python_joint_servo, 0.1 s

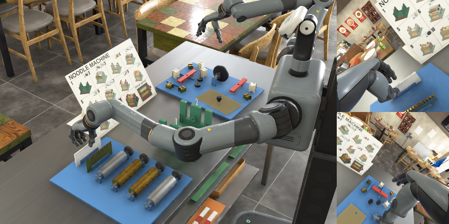R joints 45 130 -28 136 97 -61 62, 469 -358 303, 0 0 -100, 94 -34 0, 96, tips 17 -13 122, 29 106 123, 6 107 125, -18 107 121. L joints 67 51 -60 64 74 -53 12, 772 280 93, 0 0 -100, -97 25 0, 22, tips 17 -28 123, 25 -66 124, 6 -67 124, -14 -67 121. Torso joints 598. Base. Camera 24 1374 1172, 28 -76 -59, -94 -35 0
right.servo_j([0.784, 2.275, -0.488, 2.375, 1.698, -1.067, 1.078])
right.gripper.move(0.096)
right.move_thumb(0.017, -0.013, 0.122)
right.move_index(0.029, 0.106, 0.123)
right.move_middle(0.006, 0.107, 0.125)
right.move_ring(-0.018, 0.107, 0.121)
left.servo_j([1.162, 0.895, -1.040, 1.118, 1.288, -0.919, 0.211])
left.gripper.move(0.022)
left.move_thumb(0.017, -0.028, 0.123)
left.move_index(0.025, -0.066, 0.124)
left.move_middle(0.006, -0.067, 0.124)
left.move_ring(-0.014, -0.067, 0.121)
torso.move(0.598)
base.move(0.000, 0.000, 0.000)

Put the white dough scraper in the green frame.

right.servo_j([0.783, 2.277, -0.492, 2.378, 1.693, -1.062, 1.081])
left.servo_j([1.145, 0.885, -1.078, 1.114, 1.282, -0.870, 0.229])
left.gripper.move(0.023)
left.move_thumb(0.017, -0.027, 0.123)
torso.move(0.600)
